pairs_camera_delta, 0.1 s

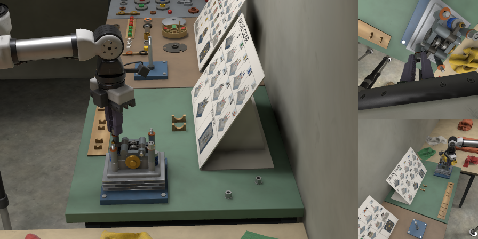R -155 20 1429, 1 86 51, 70 36 -62, 13. Base. Camera 890, -1 -86 -51

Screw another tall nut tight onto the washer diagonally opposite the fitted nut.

position x=-1 y=+1 z=+1 rotation rx=+0.3 ry=+24.9 rz=+14.9 grip=-13 | base forward=+0 left=+0 turn_left=+0.0
